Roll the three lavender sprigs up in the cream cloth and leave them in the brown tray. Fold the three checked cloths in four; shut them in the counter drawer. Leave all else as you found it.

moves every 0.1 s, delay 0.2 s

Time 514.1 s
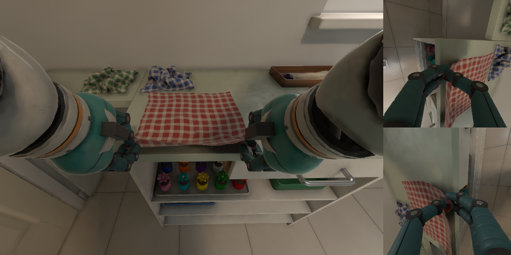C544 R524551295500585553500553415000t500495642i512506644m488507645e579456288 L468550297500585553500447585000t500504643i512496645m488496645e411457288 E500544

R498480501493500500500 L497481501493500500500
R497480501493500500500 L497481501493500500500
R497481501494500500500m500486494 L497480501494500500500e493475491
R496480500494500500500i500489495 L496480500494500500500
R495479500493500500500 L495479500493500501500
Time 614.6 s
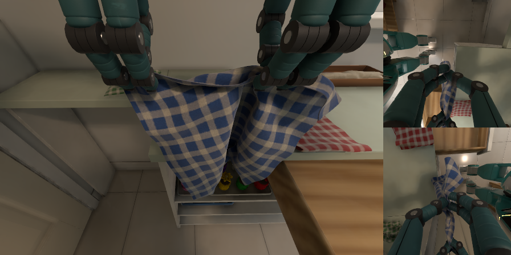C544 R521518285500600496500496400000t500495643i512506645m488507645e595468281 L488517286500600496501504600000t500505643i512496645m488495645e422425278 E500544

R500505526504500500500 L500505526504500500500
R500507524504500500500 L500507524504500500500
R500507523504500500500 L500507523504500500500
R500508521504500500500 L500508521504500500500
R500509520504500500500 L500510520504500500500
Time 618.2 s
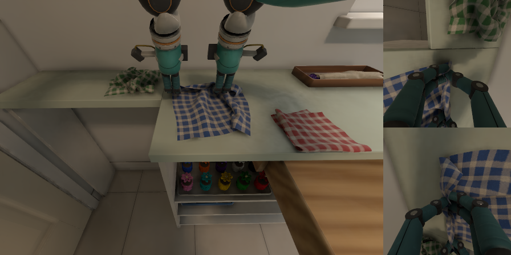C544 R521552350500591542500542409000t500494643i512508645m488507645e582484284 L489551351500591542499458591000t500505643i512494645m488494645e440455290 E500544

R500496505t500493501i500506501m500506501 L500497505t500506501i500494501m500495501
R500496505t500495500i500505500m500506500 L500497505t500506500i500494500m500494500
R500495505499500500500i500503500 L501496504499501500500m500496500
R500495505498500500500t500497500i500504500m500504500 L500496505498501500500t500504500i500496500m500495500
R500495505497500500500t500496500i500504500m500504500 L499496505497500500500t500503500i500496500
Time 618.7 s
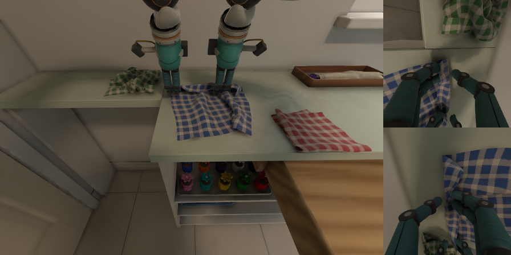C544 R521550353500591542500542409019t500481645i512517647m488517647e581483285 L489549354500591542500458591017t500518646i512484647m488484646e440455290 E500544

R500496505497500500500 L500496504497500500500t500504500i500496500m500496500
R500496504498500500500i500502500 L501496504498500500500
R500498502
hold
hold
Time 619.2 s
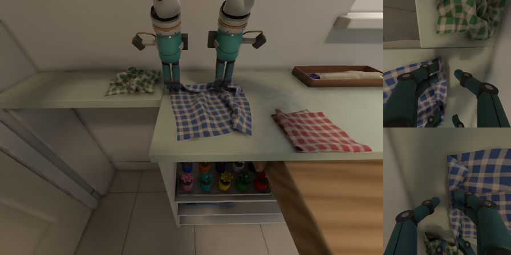C544 R521548355500593538500538407027t500477645i512521647m488522646e579481286 L489547356500593538500462593027t500523646i512479647m488478646e441456290 E500544

hold
R500493499498500499500 L500493500498500500500
R501485498496500499500 L501486498496500500500
R502479497495500500500 L502479497495500500500
R503479495493500500500 L503479495494500500500
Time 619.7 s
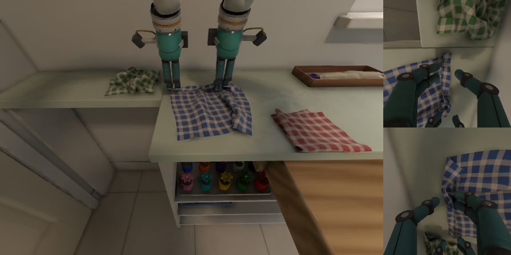C544 R521548354500593536500536407027t500477645i512522647m488522646e578483285 L489548355500593536501464593028t500523646i512478647m488478646e440458290 E500544

R503481494493500500500 L504482493493500500500
R504486492492500500500 L503487492492499500500
R505493489492500500500 L504493489492499500500
R505497485492500500500e505495500 L505498484492500500500
R505501478491500500500e509497499 L505501477491500500500
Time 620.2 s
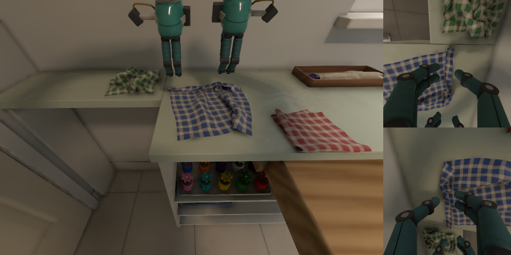C544 R523536351500597524500524403027t500477645i512522647m488522646e579475287 L490536352500597524499476597028t500523646i512478647m488478646e440452290 E500544

R506501473491500500500e512499497 L505501471491500500500e498493499
R507501469490500500500 L505500466491500500500
R508500466490500501500 L505500463490500500500
R508503464490500500500 L506502462490500500500
R507503465490500500500 L506502462490500500500
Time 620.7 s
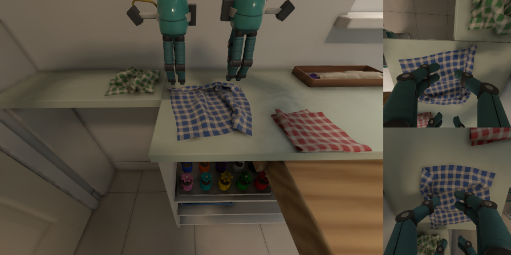C544 R526539336500600507500507400027t500477645i512522647m488522646e583476285 L493539335500600508500492600028t500523646i512478647m488478646e439451289 E500544

R506502468491500500500 L505501464491500500500
R506502470492500500500 L504502467491500500500
R506502474492500500500 L504502472492500500500
R505503480493500500500 L503503477493500500500
R503506485494500500500 L502505483495500500500
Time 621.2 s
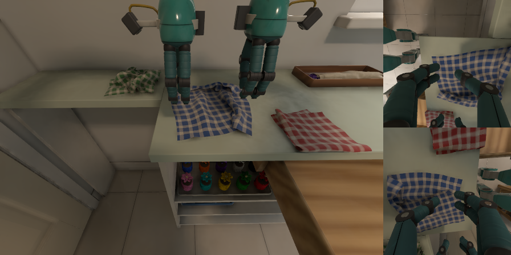C544 R530540317500600491500491400027t500477645i512522647m488522646e592478281 L496540316500600491501509600028t500523646i512478647m488478646e437450289 E500544

R503508489495500500500 L502508487495500500500
R502511491496500500500 L502512488496500500500
R502513493497500500500 L502514489497500500500
R502513494497500500500 L501512492497500500500
R501510497 L500509496
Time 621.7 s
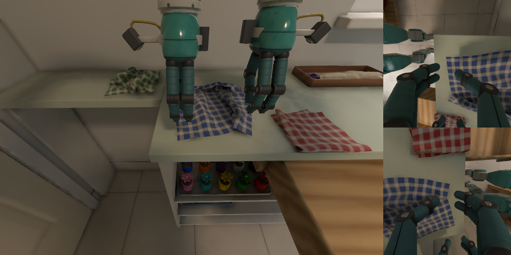C544 R532544310500598481500481402027t500477645i512522647m488522646e594481280 L497544307500598482500518598028t500523646i512478647m488478646e437453289 E500544

R500505499 L500506498499500500500
hold
R500500500
hold
R500501500
R501505499 L500504500
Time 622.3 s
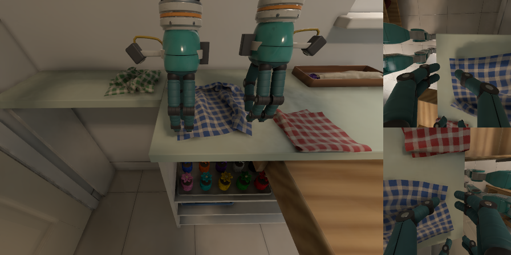C544 R532548309500598480500480402027t500477645i512522647m488522646e594483279 L497548305500598479500521598028t500523646i512478647m488478646e437456289 E500544

R501509498 L500509500
R501513498e500503499 L500514501
R501514498 L500515501
R501513498 L500513500
R501512498 L500511500
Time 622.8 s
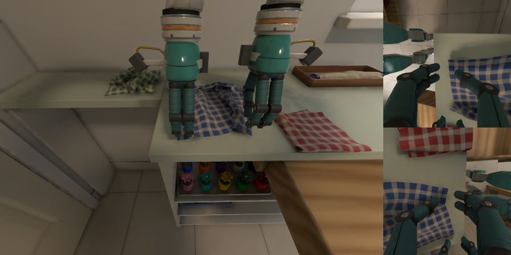C544 R532552308500598480500480402027t500477645i512522647m488522646e594485279 L497552305500598479500521598028t500523646i512478647m488478646e438459290 E500544

R501509499 L500508500
R500508500 L500506500
R500506500 L500505500
R500505500 L500504500
R500503500 L499504500
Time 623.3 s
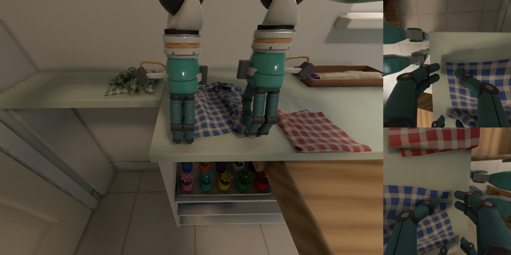C544 R533555309500598480500480402027t500477645i512522647m488522646e595485279 L498554306500598479500521598028t500523645i512478647m488478646e439460291 E500544

R500503500 L499504499
R501503499 L498504498
R502503497t500498501 L497504497t500502501
R504503494 L495504495500500501500t500503501
R505503492500500500500 L493504493t500503502
R506503491501500500500t500497501 L492504492500500500500
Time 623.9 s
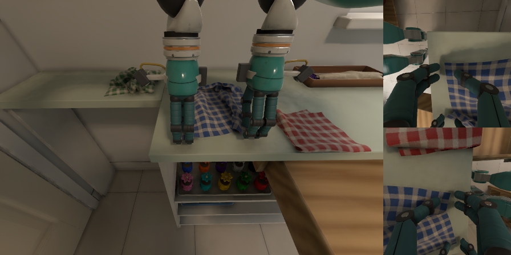C544 R533556309500598480500480402026t500478645i512522647m488522646e595485279 L498555307501598480500520598026t500522645i512478647m488478646e439460291 E500544

R506503490 L491504492500500500500
R506503491501500499500 L490504492500500501500t500503502
R506503491t500497502 L490504492500500501500
R507503491501501499500t500497502 L490505492501499501500t500503501
R506503491 L490505492501499501500t500503501
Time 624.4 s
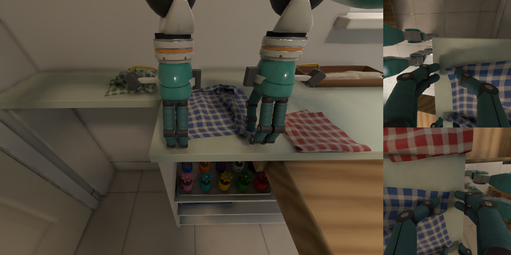C544 R535556304499598483501483402027t500478645i512522647m488522646e599485277 L495555304501599483501517599027t500522645i512478647m488478646e436457290 E500544

R505503491501500500500t500497501 L491505492501500501500
R505504491502500500500 L491505492501500501500t500503501
R505504491503500500500 L491505492502500501500
R505504491503500499500 L491505492502499501500
R504505491503500499500 L492505492502499501500e499493500
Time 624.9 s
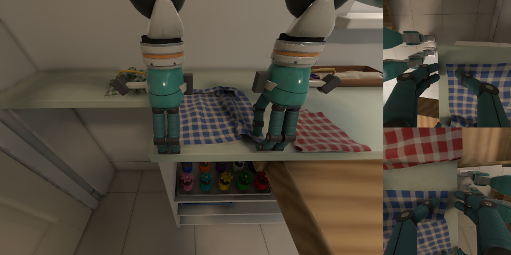C544 R538556300499599487500487401028t500476646i512522647m488522646e604485274 L491555301501599487500513599028t500524646i512478647m488478646e433454290 E500544

R504505491504500500500 L492505492503500501500
R504505491506500500500 L493506492506500501500t500501501
R503506491508500500500t500500501 L493506491508499501500t500500501
R503506491511501499500t500501500 L493507490511499501500
R503507490513501499500 L493507490513500501500t500499500
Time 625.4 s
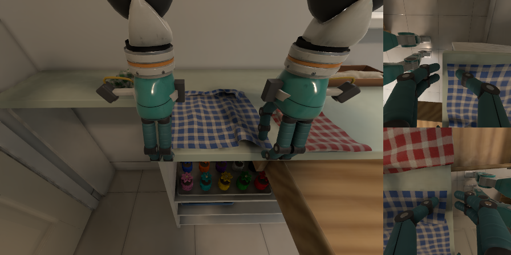C544 R539559295500600497500497400030t500475646i512522647m488522646e608487269 L488558296500600497501503600030t500525646i512478647m488478646e432452289 E500544

R502507491514500500500t500502500 L493508490514500501500t500498500
R502507492514500500500t500503500 L495507492514500500500t500497500
R502506493515500500500t500504499 L496507492514500500500t500496500
R502506493516500500500 L497507493515500500500
R501506494516500500500t500504499 L498507494516499500500t500495499e512519503
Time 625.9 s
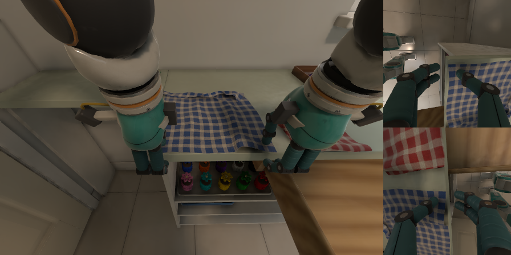C544 R540561292500597523500523403031t500474646i512522647m488522646e613490265 L486560293500597523501477597031t500526646i512478647m488478646e435449289 E500544

R501505494516500500500t500504499 L499506494516499500500e515520502
R501504495514500500500 L499505495514500500500t500495498e513520501
R500504496511500500500 L499505496510500500500t500495498e510517501
R500503497506500500500 L499504497506500500500
hold
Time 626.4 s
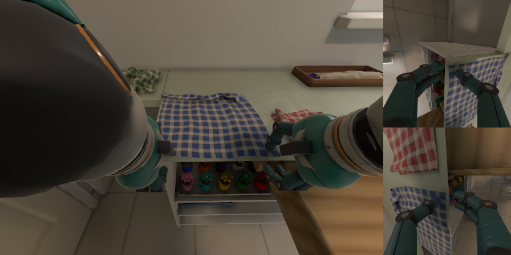C544 R541563289500587550500550413027t500478645i512522647m488522646e614497259 L485562291500586550500450586029t500524646i512478647m488478646e440458290 E500544

Rt500501500
hold
Ri500499500 Lt500499500i500501500
R500501501t500503499i500497499m500497499 L500501500t500496499i500504499m500503499
R500501501501500500500t500503500i500497500m500497500 L500501501500500500500t500498500i500503500m500503500
R500501501t500504499i500496499m500497499 Lt500496499i500503499m500503499
R500500501501500500500t500510497i500493498m500493498 L499501501501500500500t500491497i500507498m500507498
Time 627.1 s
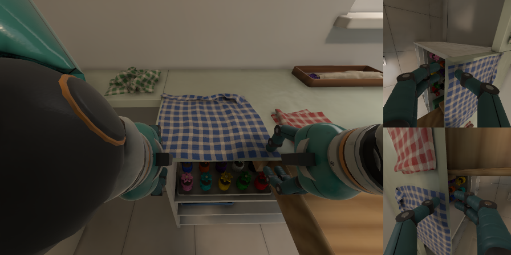C544 R541563289500584555500555416026t500478645i512521647m488522646e614499258 L485562290500583555501445583027t500523645i512479647m488478646e442461290 E500544

R500500502501500500500t500501500i500499500m500500501 L499500502t500497500i500502500m500503500
R500500502501500500500t500505499i500496499m500496500 L500500502501500500500t500500501m500500501
R500500501t500500501i500500501m500500501 L500500501t500495499i500504499m500503500
R500499501501500500500t500501500i500499500 L500500501t500498501i500502501m500503501
R500499501t500508497i500494498m500494498 L500499502t500497501
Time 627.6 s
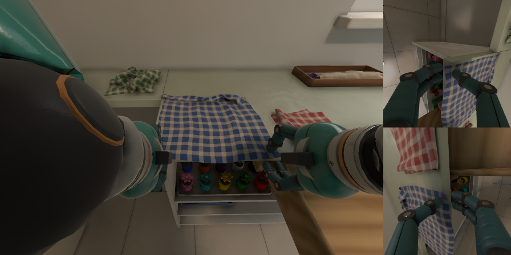C544 R541563290500582557500557418017t500483644i512516646m488518646e614500258 L485562291500582557501443582018t500518644i512484646m488483646e442461290 E500544

R500499501t500501501i500500501m500499501 L500499502t500498501i500501501m500502501
R500498501t500505499i500496499m500495499 L500499501t500498499i500502499m500502499
R500498501t500511496i500491497m500491497 L500499501t500492497i500507498m500507498
R500498501t500518492i500485494m500485494 L500498501t500498499i500502499m500502499
R500498501i500487495 L500498501t500492497i500506498m500506498
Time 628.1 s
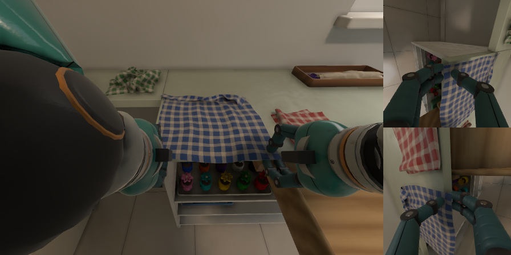C544 R541562290500582558500558418010t500486644i512513646m488514646e614499258 L485561292500582557501443582012t500515645i512486646m488486647e442460290 E500544

R500497501t500510495i500490496m500490496 L500497501t500487495i500510496m500510496
R500497501t500510495 L500497501t500484492i500513494m500513494
R500496502 L500496501t500487494m500511496
R500496501t500511495 L500496501501500500500t500492496i500508497m500508497
R500497501 L500497501t500494498i500506498m500506498
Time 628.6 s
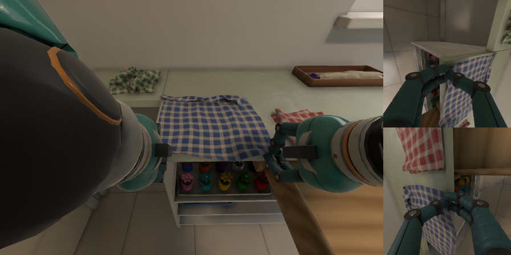C544 R541560291500582558500558418000t500495641i512506643m488506643e615498258 L485560292500582557501443582000t500504641i512494644m488494644e441459290 E500544

R500498501i500490496m500490496 L500498500t500493497i500507498m500507497
Lt500492497m500508497
Rt500511494 L500500500t500491496i500509497m500509497
Ri500489496 Lt500490495i500509496m500510496
Rt500512494m500489496 Lt500489494i500511495m500511495
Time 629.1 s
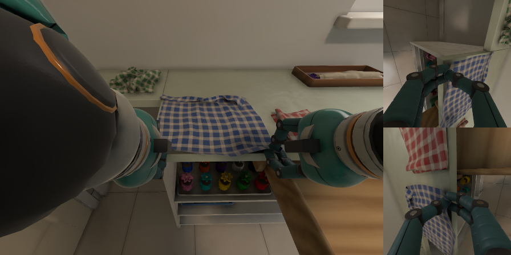C544 R541559291500582558500558418000t500496642i512505644m488506644e615497259 L485558293501582558501442582000t500504642i512495644m488495645e441458290 E500544

Lt500487494i500511495m500512495
Ri500489495
Rt500513493m500489495 Lt500487493
Lt500487493i500512495m500513494
Ri500488495
hold
Rt500514493 Li500512494
Rm500488495 Lt500486492
hold
R500496500498501500500i500488494 L500496501498500500500e500492499
R500490501497501500500 L500490501496500500500e497484498
R500483503495500500500t500515492 L500483502495499500500e493477497
R500479503493500500500 L499479502493499500500e489473496
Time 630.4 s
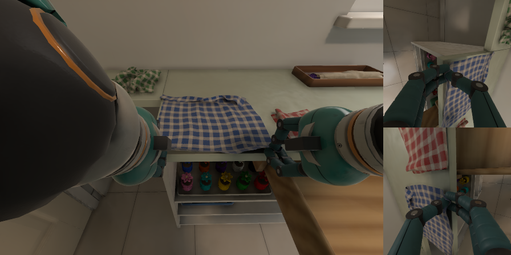C544 R541558291500583556499556417000t500495643i512504645m488505645e615497259 L485557293501583556501444583000t500504642i512496645m488495645e441457290 E500544

R500475502492500500500m500487494 L500475503492500500500e487468493
R499473501491500500500i500487494 L500474502491500500500e487467491
R499470501490500500500 L500471501491500500500e487465489
R500470500489500500500 L500470500490500500500e487466488
R500467500489500500500e500469507 L500466500489500500500
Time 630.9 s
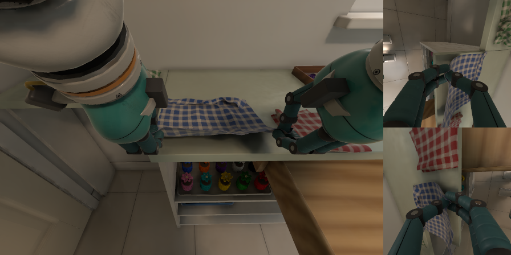C544 R541542293500590544500544410000t500496643i512504645m488505645e616484265 L485541295500590544500456590000t500504642i512497645m488496645e435439287 E500544

R500464500489500500500e500468506 L500463500488500500500
R500463499489500500500 L500463499488500500500
R500467497489500500500 L500467498489500500500
R500467498491500500500 L501467499491500500500m500513494
R500468498492500500500 L501468499492500501500
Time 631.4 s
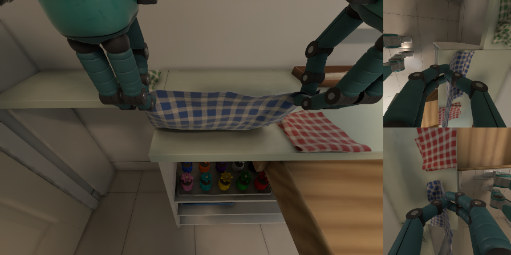C544 R541524293500597525500525403000t500495643i512504645m488505645e616469269 L485523294500597525500475597000t500504642i512497645m488496645e427421279 E500544

R500469498493500500500 L500469498493500501500
R500469498494500500500 L500470497494500500500
R500471497495500500500 L500472498495500500500
R500474497495500500500 L500475498495500500500
R500481497495500500500 L500480497496500500500
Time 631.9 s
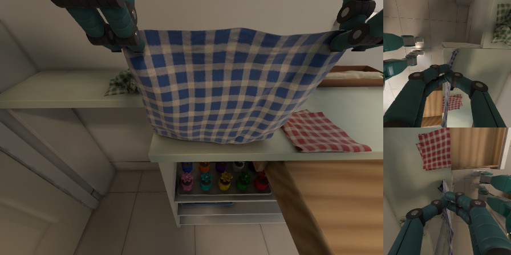C544 R541509290500599512500512401000t500495643i512504645m488505645e614461268 L485508291500599512501488599000t500504642i512497645m488496645e420417272 E500544

R500487496496500500500 L500487496496500500500
R500494493496500500500 L500494494495500500500
R500499491496500500500 L500499491495500501500
R500502491496500500500 L500501490496500501500
R500503491497500500500 L500502491
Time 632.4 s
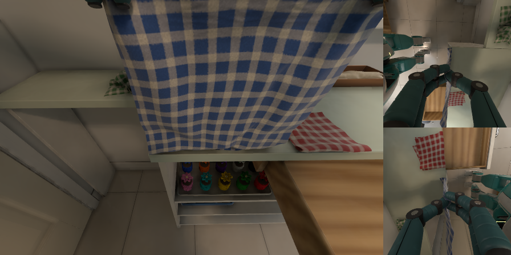C544 R541501287500600504499504400000t500495643i512504645m488505645e613456269 L485500289500600503501497600000t500504642i512497645m488496645e417415270 E500544

R500504495498500500500 L500504495499500500500
R500506499 L500506499
R500509503 L500509502
R500510504 L500510504
R500509504 L500510504
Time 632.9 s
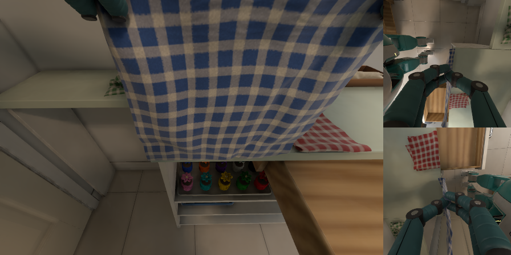C544 R541501286500600500500500400000t500495643i512504645m488505645e614455270 L485500287500600500500500600000t500504642i512497645m488496645e418413271 E500544

R500508503 L500508504
R500505502 L500505503
R500502501
hold
hold
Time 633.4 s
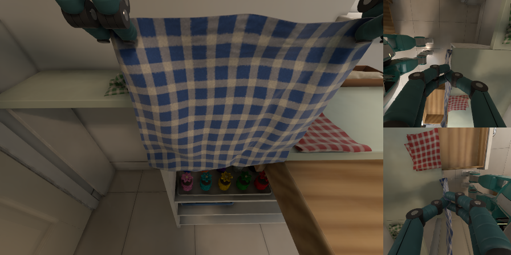C544 R541507286500600500500500400000t500495643i512504645m488505645e613460269 L485506288500600500501500600000t500504642i512497645m488496645e418418272 E500544

hold
hold
hold
hold
hold
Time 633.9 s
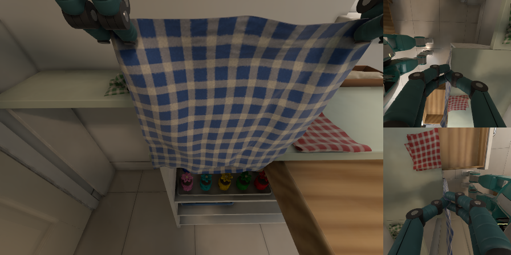C544 R541508286500600500500500400000t500495643i512504645m488505645e613460269 L485506288500600500501500600000t500504642i512497645m488496645e418418272 E500544

hold
hold
hold
hold
hold
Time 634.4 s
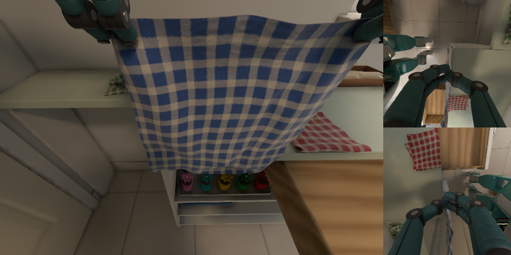C544 R541508286500600500500500400000t500495643i512504645m488505645e613460269 L485506288500600500501500600000t500504642i512497645m488496645e418418272 E500544

hold
hold
hold
hold
hold
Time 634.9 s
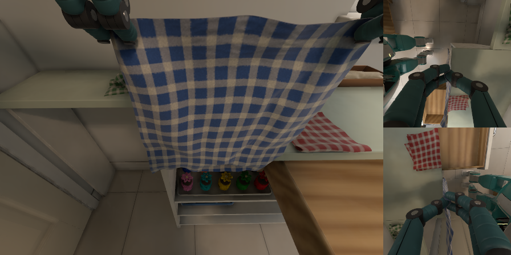C544 R541508286500600500500500400000t500495643i512504645m488505645e613460269 L485506288500600500501500600000t500504642i512497645m488496645e418418272 E500544

hold
hold
hold
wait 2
R500510500 L500510500e503501502
R500521501 L500521500e505506506
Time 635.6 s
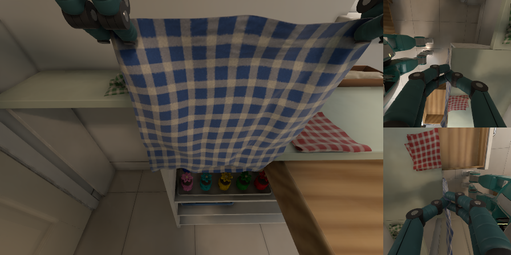C544 R541508286500600500500500400000t500495643i512504645m488505645e613460269 L485506288500600500501500600000t500504642i512497645m488496645e418418272 E500544

R500529501 L500529500e506512510
R500531502 L500530501e506514511
R500526502 L500525502e506512509
R500518504 L499518504e504509506
R500509510501500500500 L500509510e502507504
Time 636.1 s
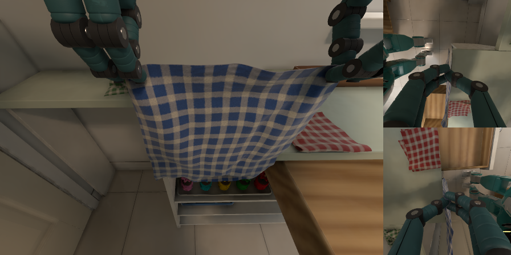C544 R541519286500600500500500400000t500495643i512504645m488505645e613466269 L485518288500600500501500600000t500504642i512497645m488496645e421422276 E500544

R500503517502500500500 L500504517502500500500e501505503
R500500523502500500500 L500501523e501505503
R501499525503500500500 L500500525502500500500e501504502
R501497521 L500498521502500500500e501502501
R500494515 L500495515502500500500
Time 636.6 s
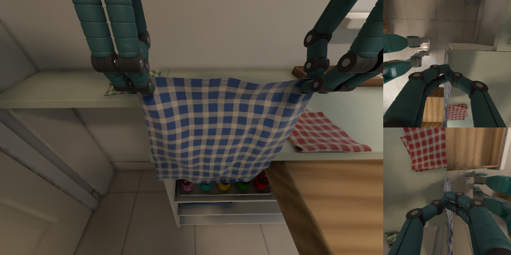C544 R541524293500600502500502400000t500495643i512504645m488505645e612469270 L485523295500600502501498600000t500504642i512497645m488496645e422426279 E500544

R500492511 L500492511
R500490510501500500500 L500489510
R500488509 L500488510501500500500
R499488509 L500489510
R500491511501500500500 L501491510
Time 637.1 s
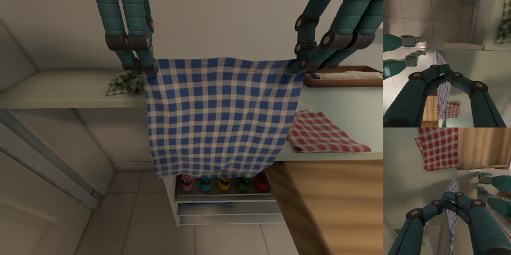C544 R541518303500600504500504400000t500495643i512504645m488505645e611465273 L485517305500600504500496600000t500504642i512497645m488496645e423424279 E500544

R500495512 L500494512
R500500516 L500500516501500500500
R500506519501500500500 L500506520
R501512523502500500500 L500513523502500500500
R501516525502500500500 L500516525
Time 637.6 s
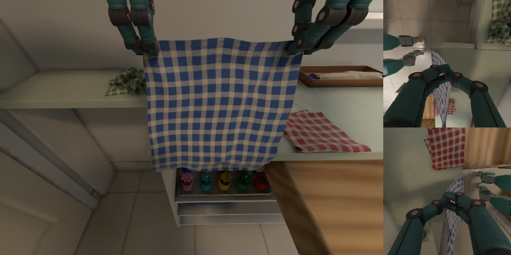C544 R541514310500600505500505400000t500495643i512504645m488505645e609463275 L485513311500600505500495600000t500504642i512497645m488496645e423424280 E500544

R500518526502500500500 L500519525502500500500
R500520525502500500500 L500520525502500500500
R500523523503500500500 L500522524503500500500
R500525522503500500500 L500524523503500500500
R500526522503500500500 L501526521503500500500
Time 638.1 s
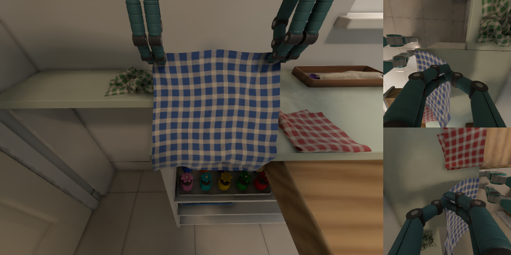C544 R541523323500600508500508400000t500495643i512504645m488505645e604468277 L485522324500600508500492600000t500504642i512497645m488496645e427433284 E500544

R500527521503500500500 L500527521503500500500
R500524517503500500500 L500524517503500500500
R501518513 L500519513
R500510507 L500510507
L500503502501500499500
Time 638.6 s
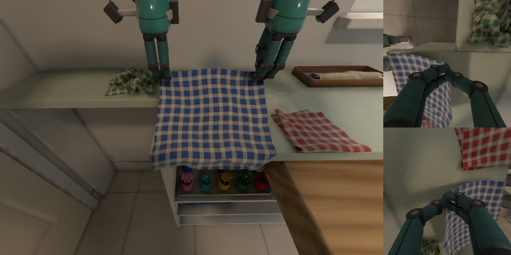C544 R541537335500599513500513401000t500495643i512504645m488505645e599475279 L485536336500599513500487599000t500504642i512497645m488496645e432444288 E500544

hold
hold
hold
hold
L500500500
